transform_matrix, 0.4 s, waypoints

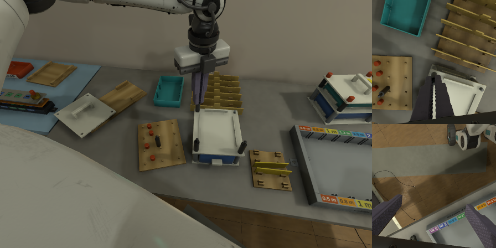R 329 -425 219, 0 0 -100, 30 95 0, 128. L 500 191 125, 0 0 -100, 77 -63 0, 6. Base. Head 29 52. Camera 135 36 496, 55 30 -78, 48 -88 0
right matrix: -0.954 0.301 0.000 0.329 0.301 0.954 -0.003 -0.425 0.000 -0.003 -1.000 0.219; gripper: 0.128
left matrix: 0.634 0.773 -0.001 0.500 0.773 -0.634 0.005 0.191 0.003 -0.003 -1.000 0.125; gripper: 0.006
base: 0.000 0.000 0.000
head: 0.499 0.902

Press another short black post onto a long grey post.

right matrix: -0.954 0.301 -0.002 0.329 0.301 0.954 -0.003 -0.425 0.000 -0.004 -1.000 0.218
left matrix: 0.635 0.773 -0.003 0.500 0.773 -0.635 0.003 0.192 0.001 -0.004 -1.000 0.100; gripper: 0.000
